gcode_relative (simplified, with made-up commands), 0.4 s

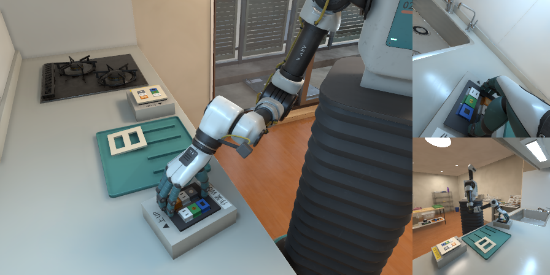R 434 -345 70, 3 -1 -100, 91 -42 3, 85, tips 13 -3 124, 21 97 126, 4 97 125, -12 97 121, -28 98 106. Base. Camera 859 -47 616, -71 -41 -57, -50 87 0

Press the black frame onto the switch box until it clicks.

G91 G1 X8.2 Y-2.1 Z18.5 A0.0 B-0.6 C0.1 S84.3
